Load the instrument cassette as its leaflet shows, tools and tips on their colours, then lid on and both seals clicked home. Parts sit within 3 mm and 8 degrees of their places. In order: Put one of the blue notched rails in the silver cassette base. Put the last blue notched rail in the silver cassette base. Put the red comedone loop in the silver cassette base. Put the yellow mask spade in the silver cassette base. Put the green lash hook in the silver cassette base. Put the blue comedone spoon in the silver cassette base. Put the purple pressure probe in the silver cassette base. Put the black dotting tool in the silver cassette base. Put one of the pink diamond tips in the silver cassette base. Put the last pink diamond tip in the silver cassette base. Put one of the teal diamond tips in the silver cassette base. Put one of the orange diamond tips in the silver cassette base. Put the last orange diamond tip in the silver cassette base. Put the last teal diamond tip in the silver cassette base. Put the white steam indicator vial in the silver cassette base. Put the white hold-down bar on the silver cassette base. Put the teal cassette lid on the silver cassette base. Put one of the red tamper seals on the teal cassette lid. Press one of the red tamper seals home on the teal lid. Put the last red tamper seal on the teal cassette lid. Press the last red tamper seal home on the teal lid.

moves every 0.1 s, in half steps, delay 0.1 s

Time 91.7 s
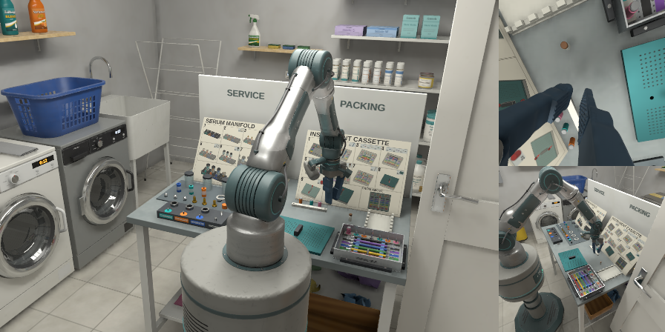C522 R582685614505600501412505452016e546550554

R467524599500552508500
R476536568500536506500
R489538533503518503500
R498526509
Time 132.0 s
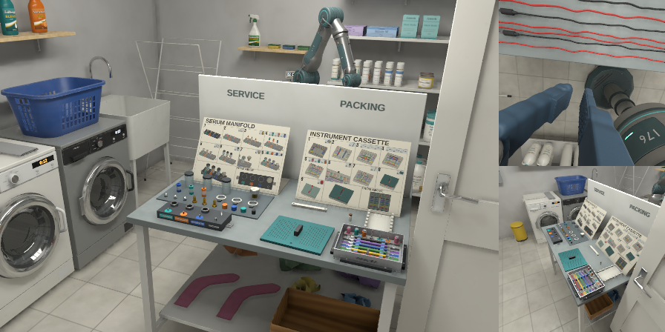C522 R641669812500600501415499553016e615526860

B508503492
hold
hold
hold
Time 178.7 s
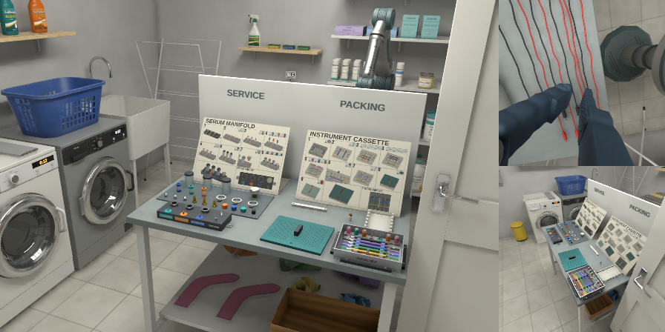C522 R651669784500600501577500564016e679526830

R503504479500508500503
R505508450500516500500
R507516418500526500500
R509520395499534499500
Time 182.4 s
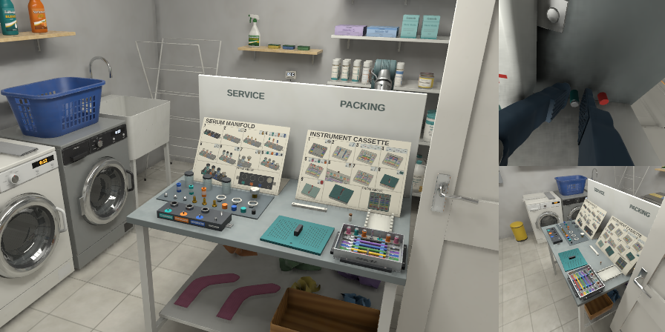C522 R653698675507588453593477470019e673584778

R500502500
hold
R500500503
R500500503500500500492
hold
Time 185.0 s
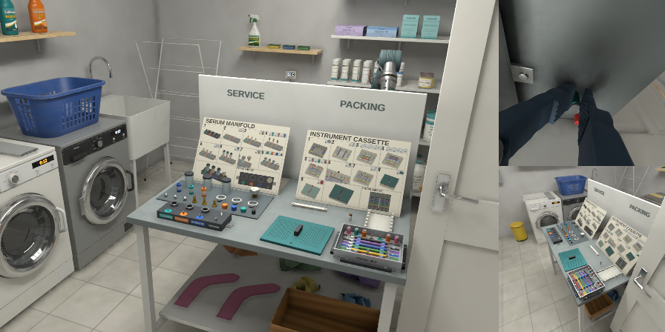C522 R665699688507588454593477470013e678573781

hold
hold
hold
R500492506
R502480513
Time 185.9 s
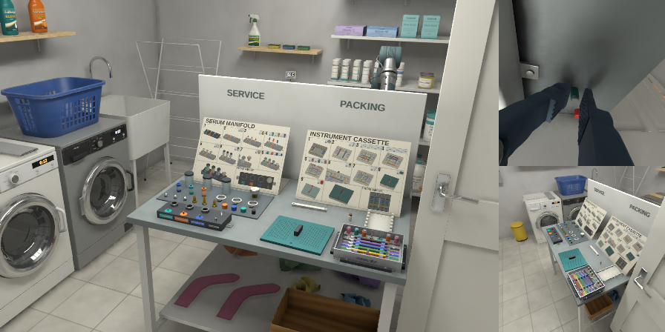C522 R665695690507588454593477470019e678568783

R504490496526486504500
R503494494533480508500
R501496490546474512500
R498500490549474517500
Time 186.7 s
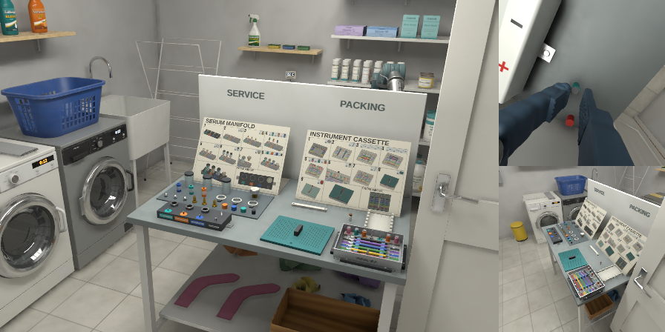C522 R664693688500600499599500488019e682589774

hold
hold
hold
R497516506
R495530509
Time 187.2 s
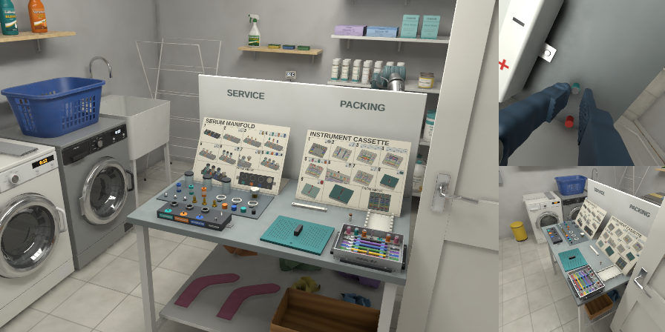C522 R665693688500600500599500490019e683591773

R496534507
R497526503
R499516501
hold
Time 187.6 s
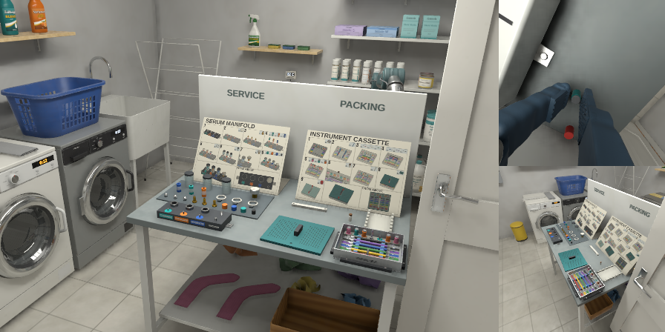C522 R664699689500600500599500490019e682593773

hold
hold
R500500503500500500492
hold
hold
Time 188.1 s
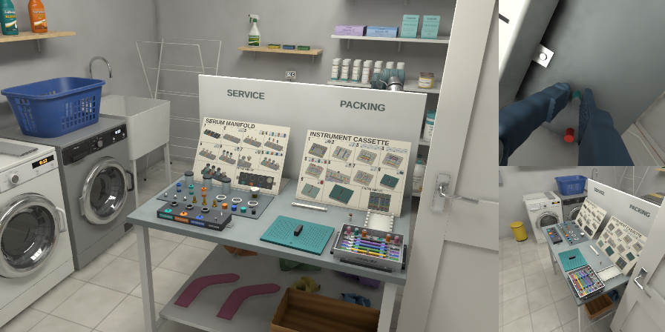C522 R664700689500600500599500490019e682594772

hold
hold
hold
R501494501500500500497
R501488501
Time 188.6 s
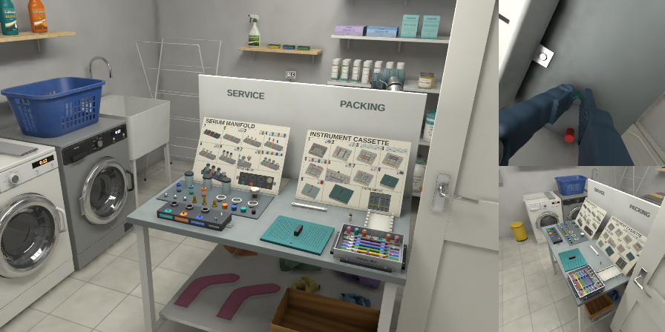C522 R664700689500600500599500490013e682594772

R504476517499488501500
R509464543499470501500
R515454573500450500500
R519456601500430500500
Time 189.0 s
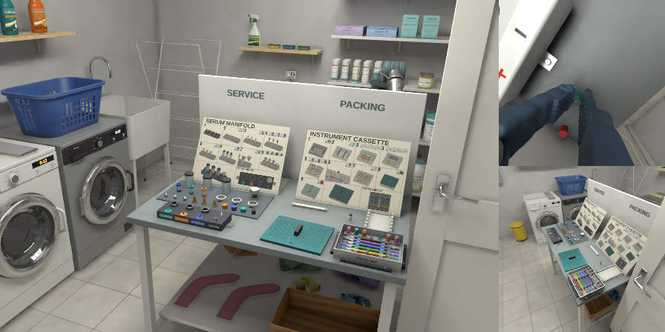C522 R665694694500600499600500504013e682585775

R521458616500418500500
R523458621501414501500
R523460621503414503500
R523462621504414501500
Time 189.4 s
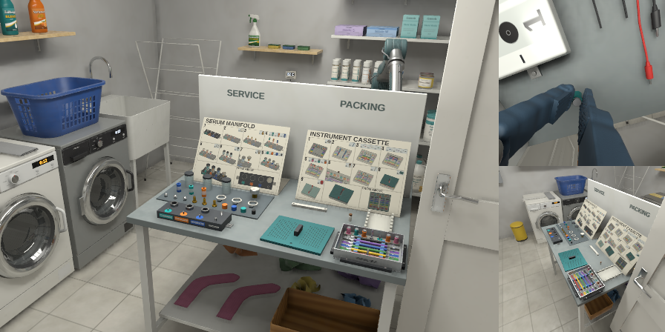C522 R670685718500600498580501560013e685560787

R523462621503414500500
R523462621503414500500
R523462621501414501500
R524462619503414503500
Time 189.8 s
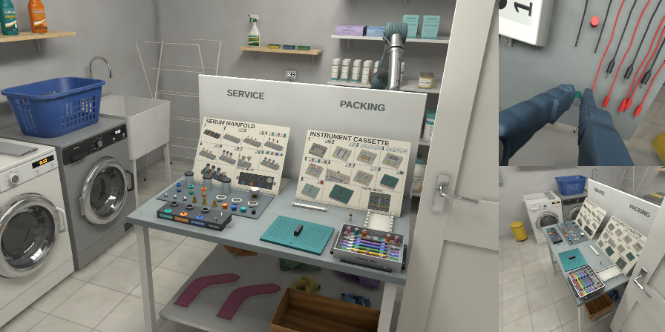C522 R675676743500600499528501596013e688542803

R523464618504416501500
R521468614503418500500
R518480597503430500500
R513494569503450500500
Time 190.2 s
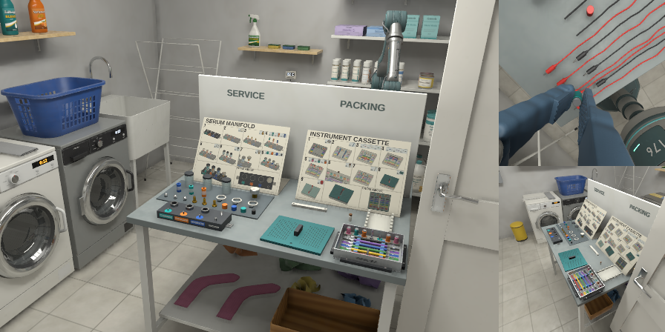C522 R680669767500600499468501595013e691528820

R508504539503472500500
hold
R500502506501498501500
hold
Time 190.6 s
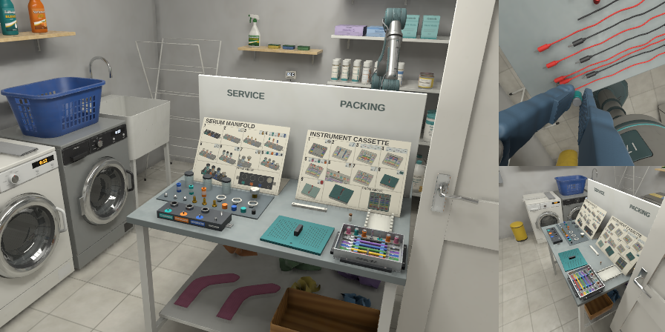C522 R681669774500600499452501588013e692525826

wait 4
R500502503
hold
hold
hold
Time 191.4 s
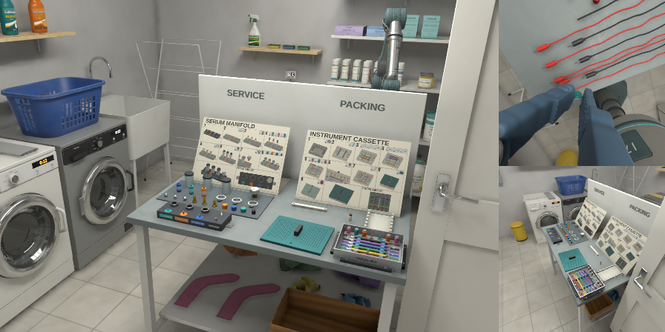C522 R681669774500600500452500588013e693525826

B500499500
B499496500
B498491500
B496486501
B495482501
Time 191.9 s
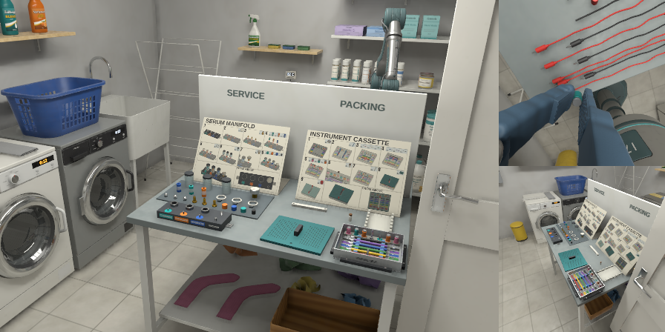C522 R680669775500600500452500588013e691525826

B494477501
B493472501
B492468501
B491464501
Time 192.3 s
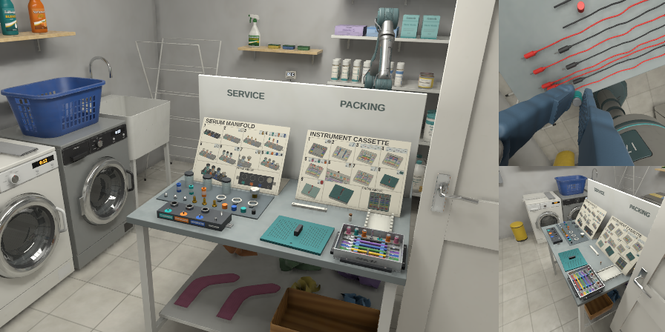C522 R670669778500600500451500587013e682525829

B490460502
B489455502
B488452502
B487448502
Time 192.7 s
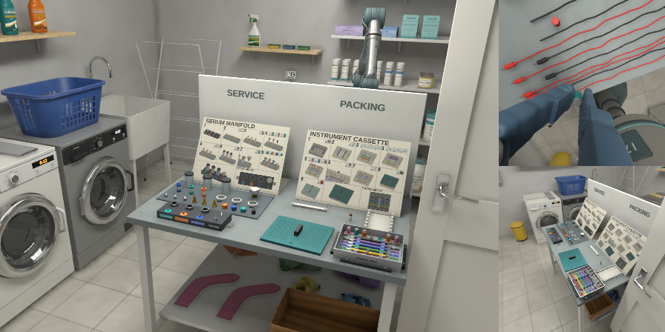C522 R654669783500600500451500587013e665525835

B486445502
B485442502
B484439503
B484436503
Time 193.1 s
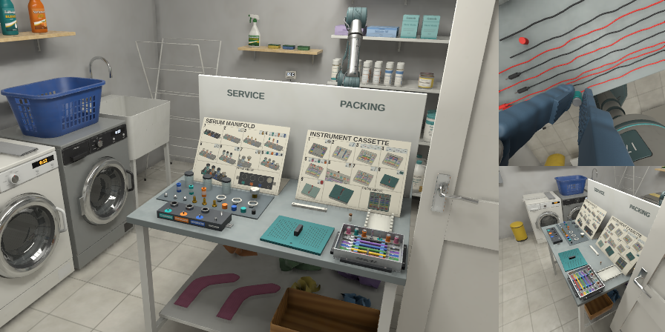C522 R632669790500600500450500587013e643525842

B483434503
B483432503
B482430503
B482428502
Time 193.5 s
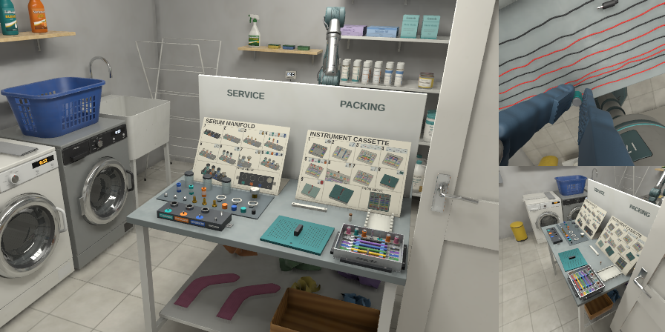C522 R605669798500600500450500586013e616525850

B481427503
B481427503
B481426503
B482426503
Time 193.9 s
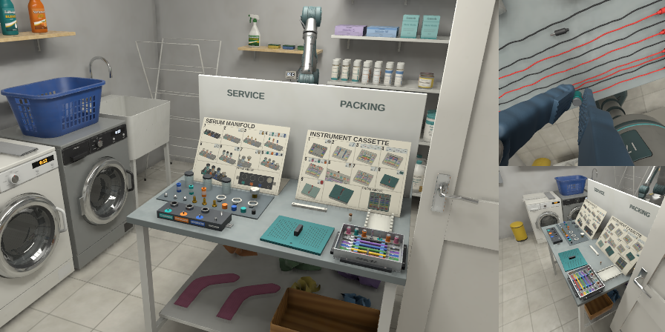C522 R576669807500600500449500586013e585525859

B482426503
B481426503
B481426503
B482428503
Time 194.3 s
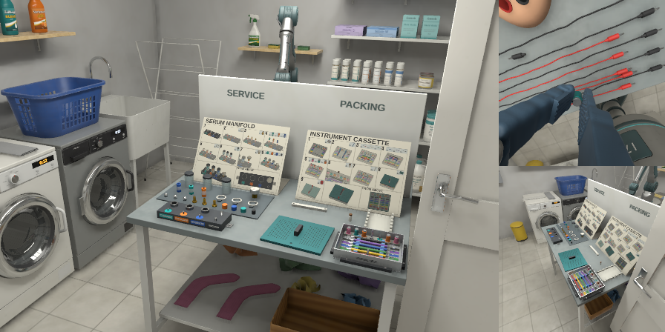C522 R545669816500600500448500585013e554525868

B482429503
B482431503
B483433503
B484435502
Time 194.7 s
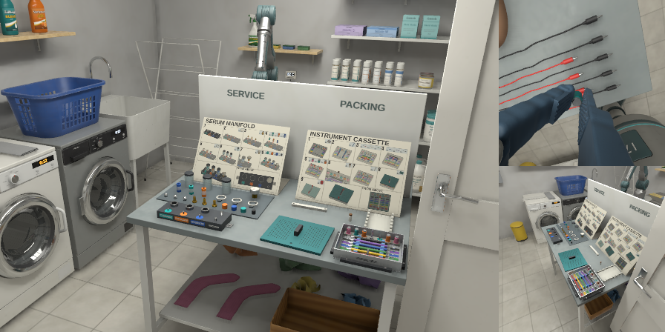C522 R516669824500600500447500585013e525525876

B484437502
B485440502
B485443503
B486446503
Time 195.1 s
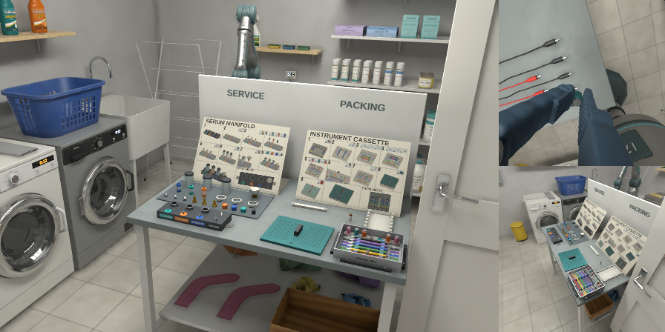C522 R489669831500600500447500585013e498525883

B487450502
B489453501
B489457502
B490461502
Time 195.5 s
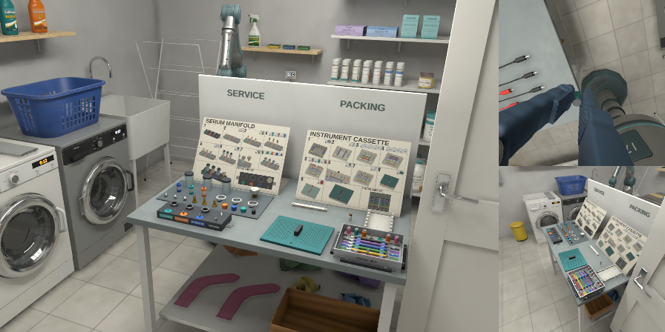C522 R468669837500600500446500584013e477525889

B491466501
B492470501
B493474501
B495479501
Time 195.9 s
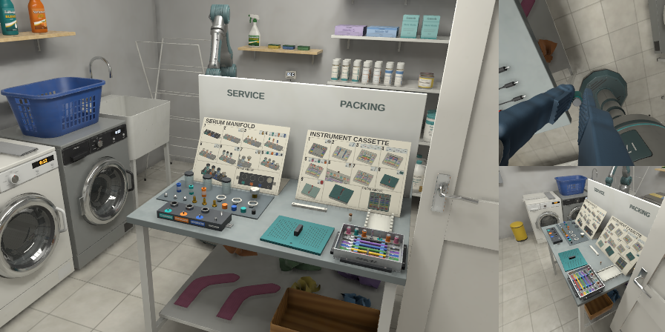C522 R454669841500600500446500584013e462525893

B496484501
B497488501
B498493500
hold
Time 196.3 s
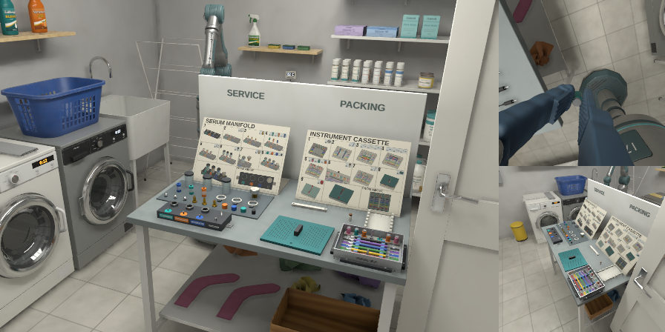C522 R447669843500600500446500584013e454525895

hold
hold
hold
hold
B502498501
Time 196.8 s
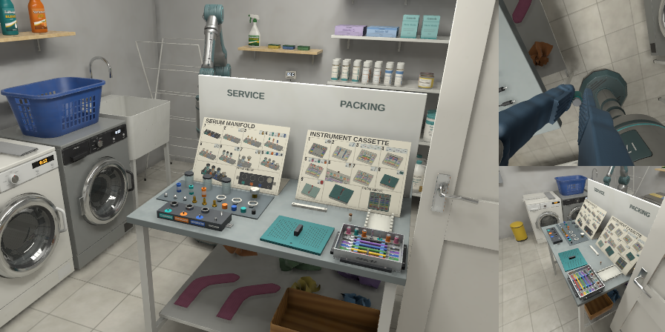C522 R446669843500600500446500584013e454525895

B504496501
B507493502
B510491503
B513488504
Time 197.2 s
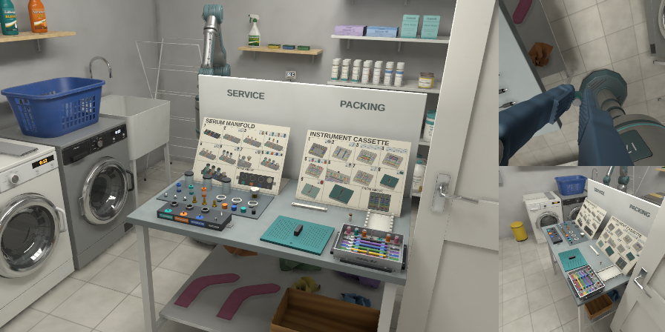C522 R445669841500600500445500584013e452525893

B516486504
B518483505
B521481506
B523479507
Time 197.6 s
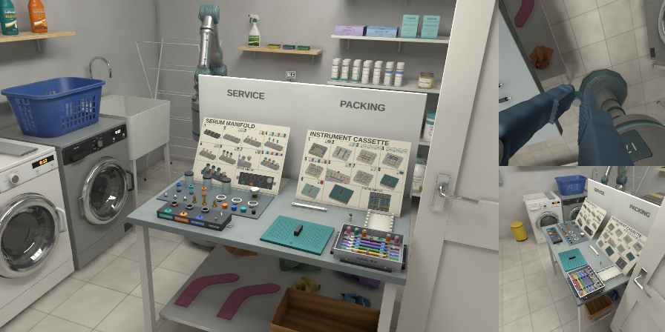C522 R440669835500600500444500583013e447525887

B526476508
B528474508
B531472509
B533469510
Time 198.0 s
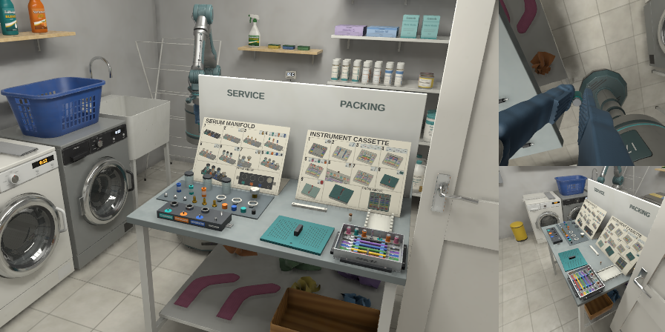C522 R433669823500600500442500582013e439525876

B536467510
B538465510
B540464511
B542462512
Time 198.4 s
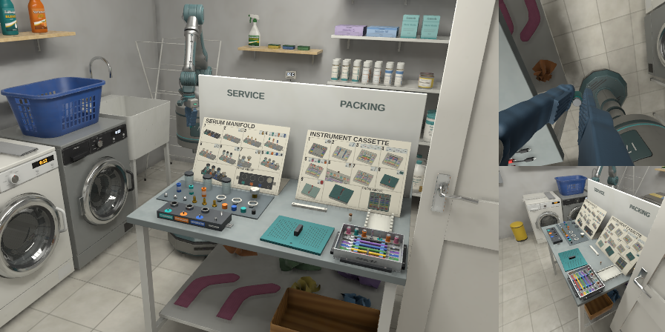C522 R423669807500600500440500580013e427525860

B544460513
B545458514
B547457514
B549456514
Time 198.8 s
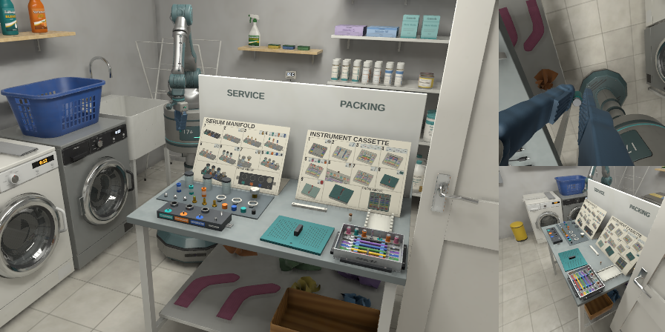C522 R412669787500600500437500578013e414525840

B550455514
B551453515
B553452515
B554451515
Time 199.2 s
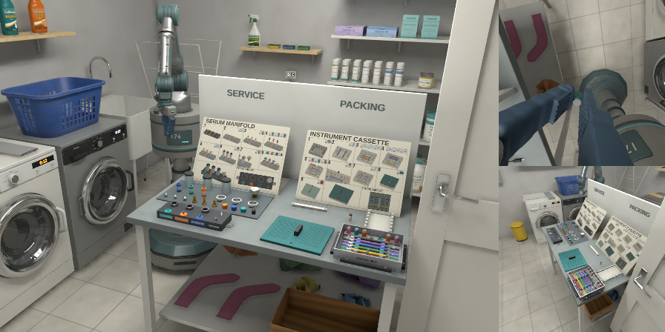C522 R399669764500600500434500575013e399525817

B555450516
B556449516
B557449516
B557449516
